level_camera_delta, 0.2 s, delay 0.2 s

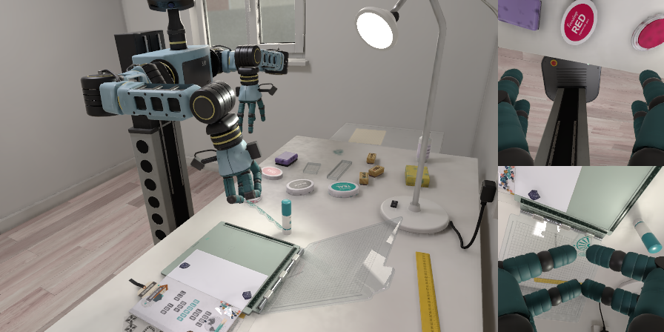R -17 357 613, 27 96 -4, 15 0 99, 7, tips 19 -11 110, 19 12 110, -19 7 107, -19 -7 107. L -11 341 1112, 0 100 0, -35 0 -94, 112, tips 19 66 131, 19 -66 131, -19 -66 131, -19 66 131. Camera 535, -3 41 91, 100 6 0

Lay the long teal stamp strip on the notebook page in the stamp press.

R486533474500536500493t500503498i500496497m500500500r500500500 L500500500
